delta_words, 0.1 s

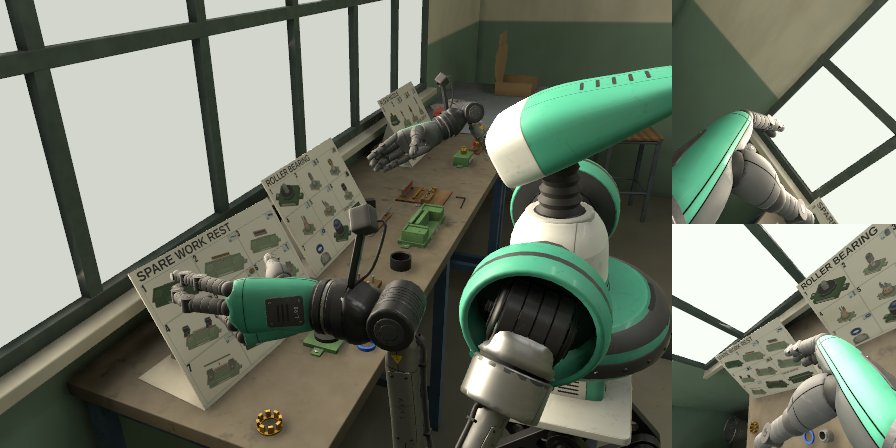R 114 406 1237, -55 25 -80, -73 32 60, 96, tips 15 -12 123, 21 106 124, 4 106 125, -13 107 122, -28 104 102. L -143 337 599, -55 12 83, 83 6 55, 96, tips 15 12 123, 23 -106 124, 6 -106 125, -10 -40 69, -22 -38 65. Base. Camera 782, -1 42 91, 100 3 0

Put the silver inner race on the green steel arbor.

R right 0 L right 0t500500500i500503501m500501500r500500497l500500495 B500500500
